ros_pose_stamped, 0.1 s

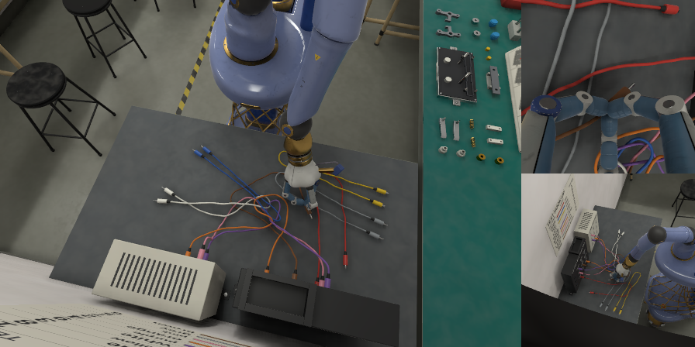R 458 250 31, 44 31 -85, 84 -48 26, 1, tips 0 -8 133, 6 4 131, -8 7 133. Base. Camera 727 165 809, -39 -7 -92, -22 98 2
pose: {position: {x: 0.4575, y: 0.2505, z: 0.0312}, orientation: {x: -0.815, y: -0.509, z: -0.277, w: 0.015}}
gripper: {position: 0.0009}
thumb: {thumb_x: 0.0000, thumb_y: -0.0075, thumb_z: 0.1332}
index: {index_x: 0.0058, index_y: 0.0041, index_z: 0.1306}
middle: {middle_x: -0.0085, middle_y: 0.0065, middle_z: 0.1333}
base: {forward: 0.0000, left: 0.0000, turn_left: 0.000}

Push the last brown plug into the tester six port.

pose: {position: {x: 0.4474, y: 0.2334, z: 0.0496}, orientation: {x: -0.819, y: -0.503, z: -0.274, w: 0.010}}
gripper: {position: 0.0000}
thumb: {thumb_x: 0.0000, thumb_y: 0.0034, thumb_z: 0.1252}
index: {index_x: -0.0037, index_y: -0.0020, index_z: 0.1226}
middle: {middle_x: 0.0050, middle_y: -0.0030, middle_z: 0.1218}
base: {forward: 0.0001, left: 0.0000, turn_left: -0.001}
